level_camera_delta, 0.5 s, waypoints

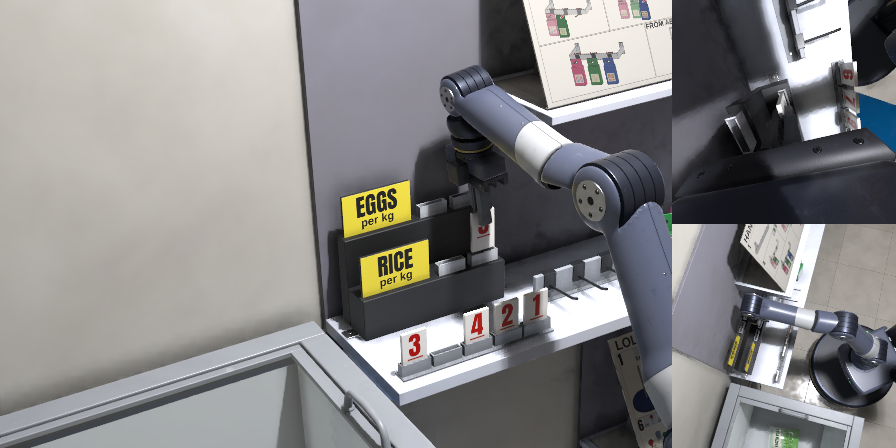R 192 755 1591, 11 99 5, 44 0 -90, 5. Base. Camera 914, -3 43 90, 100 7 0

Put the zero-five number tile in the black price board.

R500513499500500500495 B500500500
